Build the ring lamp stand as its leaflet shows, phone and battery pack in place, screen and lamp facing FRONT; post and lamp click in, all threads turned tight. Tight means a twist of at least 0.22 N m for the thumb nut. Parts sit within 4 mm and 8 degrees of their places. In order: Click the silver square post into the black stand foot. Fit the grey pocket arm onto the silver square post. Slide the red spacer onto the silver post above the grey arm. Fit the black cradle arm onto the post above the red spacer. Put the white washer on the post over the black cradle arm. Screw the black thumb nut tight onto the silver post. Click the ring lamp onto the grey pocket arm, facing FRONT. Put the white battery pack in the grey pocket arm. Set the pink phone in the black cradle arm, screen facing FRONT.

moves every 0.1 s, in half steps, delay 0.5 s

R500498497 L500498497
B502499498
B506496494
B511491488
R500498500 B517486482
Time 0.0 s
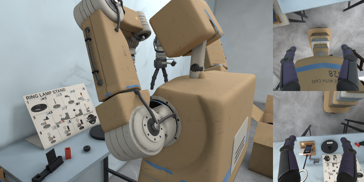C515 R530564507500600500438500422126t500426646i500574647e583496492 L488564427500600500562500578126t500575646i500426647e474492371

B523482476
L502498499 B528477469
B533473464
B537469460
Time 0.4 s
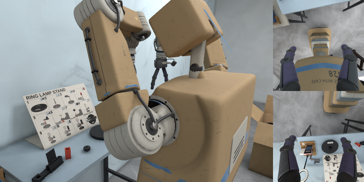C515 R531564509500600500436500423126t500426646i500574647e583496495 L488564430500600500563500577126t500575646i500426647e473492375

B541466456
B544463451
B547461448
B548460447
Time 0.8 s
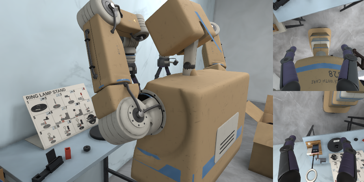C515 R538564524500600500430500428126t500426646i500574647e589496505 L489564449500600500570500572126t500575646i500426647e470492395

B549458446
B549458446
B548460447
B548460447
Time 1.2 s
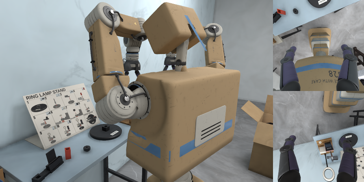C515 R553565546500600500421500438126t500426646i500574647e601496520 L494564478500600500578500562126t500575646i500426647e468492427

B547461449
B543465454
B540467457
B536470461
